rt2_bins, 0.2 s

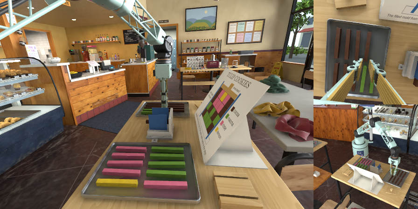R 894 432 56, -2 -1 -100, -58 -81 2, 25. Base. Camera 489 -356 367, 38 86 -33, 90 -42 -5

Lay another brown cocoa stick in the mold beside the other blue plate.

0 128 128 128 128 128 128 219 128 128 128
